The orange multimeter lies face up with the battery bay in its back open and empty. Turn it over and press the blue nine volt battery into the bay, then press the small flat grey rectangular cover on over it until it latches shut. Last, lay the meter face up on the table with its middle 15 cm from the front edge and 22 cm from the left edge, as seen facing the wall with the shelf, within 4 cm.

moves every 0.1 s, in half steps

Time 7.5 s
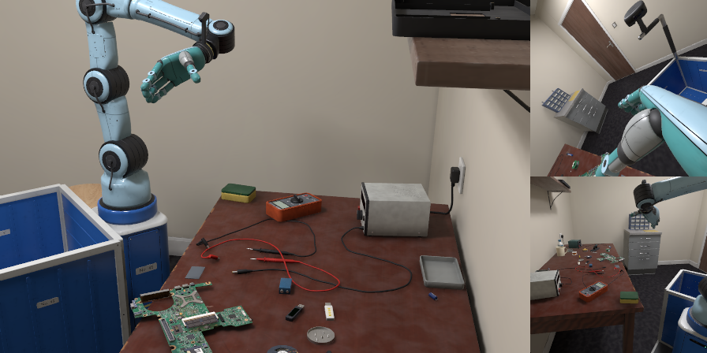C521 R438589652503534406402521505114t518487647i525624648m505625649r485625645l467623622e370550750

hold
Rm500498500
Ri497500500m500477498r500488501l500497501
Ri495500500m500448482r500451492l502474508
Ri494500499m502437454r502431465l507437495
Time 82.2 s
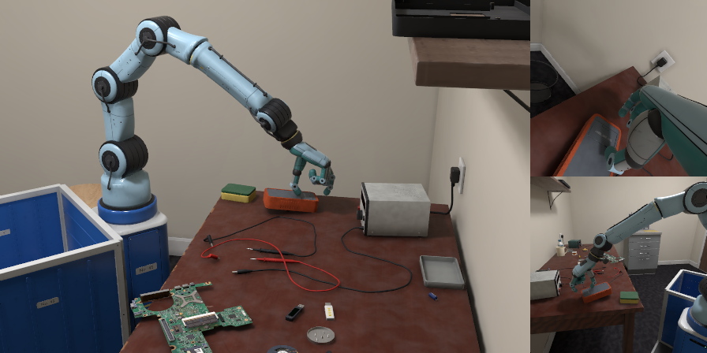C521 R535676681500600491599501511041t517515643i518598644m508552588r488549575l474548569e420570725

R530486524517496457500t501500499r500500502
R526492519514496459500t501498501r500500502l501499501
R519502515512498466500r500500502
R511512509508498476500r500500502l501499501
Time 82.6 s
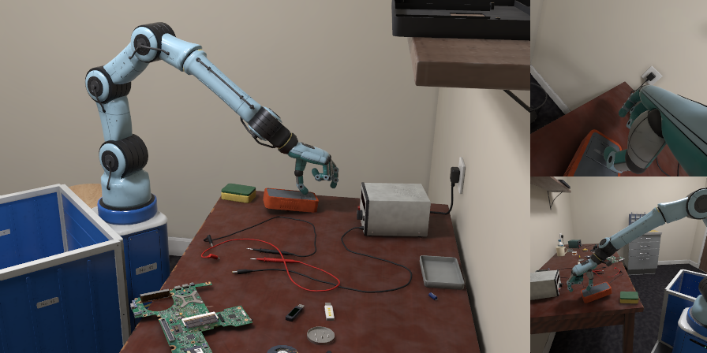C521 R540675685520598499597480513043t518514643i518598644m508552588r488548577l474547570e415574726

R505518506r500499502
R501522501
R499522501501500499500t499500500
R497524500
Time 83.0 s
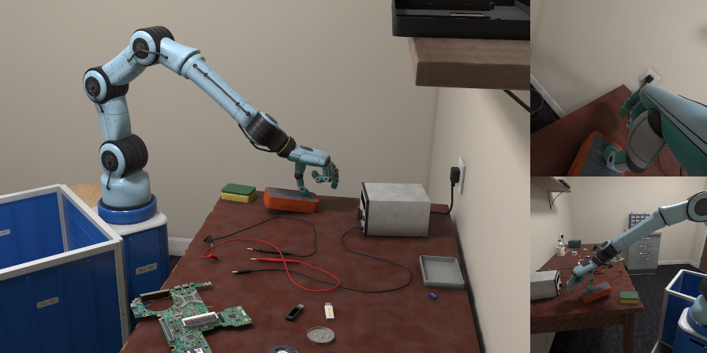C521 R540676685524597500596476513041t517515643i518598644m508552588r488547579l475546571e414577726

R499526501
R500524500t500498501
hold
Rt500496501
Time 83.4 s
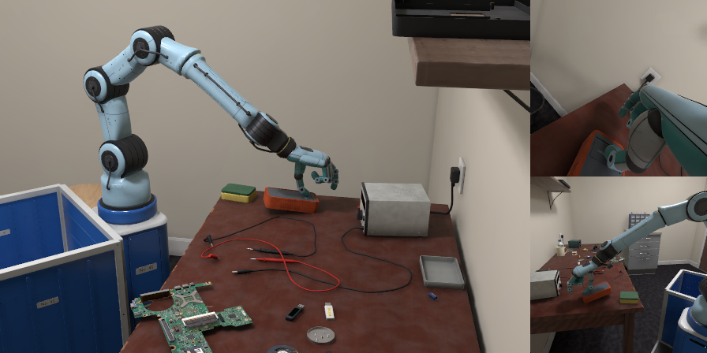C521 R540676685523597500596477513040t517516643i518598644m508552588r488547579l475546571e415577725

Rt499496501
Rt499495501
hold
R501520501t500495501
R501516501
R501506501t501495501
R503490503
R501470504503502497500t502496500
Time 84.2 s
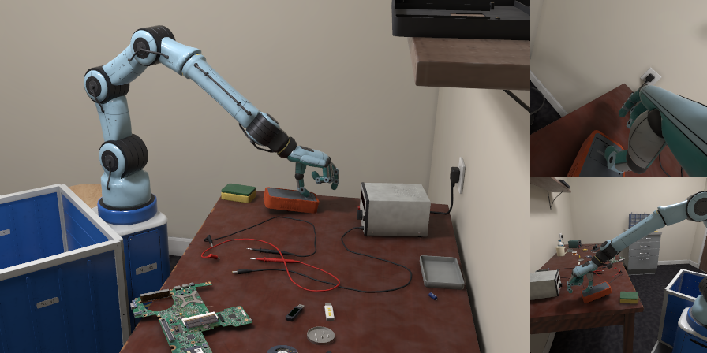C521 R540676685523597500597477513042t516515643i518598644m508552588r488547579l475546571e415577725

R497450503506508500500t502497500
R487440498510518502500t501500500
R476446495514528506500
R465458492518536508500t500500504i500503505
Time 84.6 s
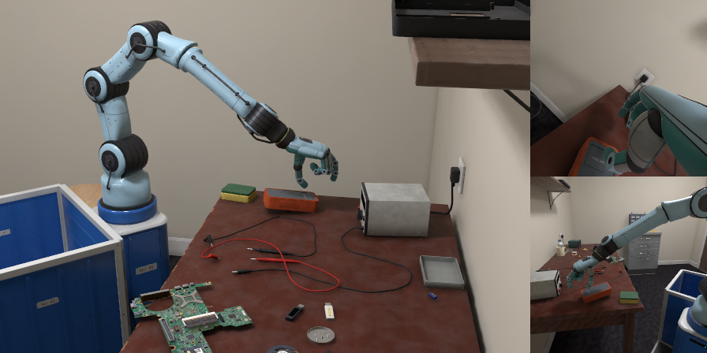C521 R539668685522597502597477504044t518513643i518598644m508552588r488547579l475546571e412573727

R459466492520540509500t501496505i500506505
R456472492518544510500t501492504i500508503
R455476493518546510500t502489502i500509501
R454480492517546509500t501490500i500508500
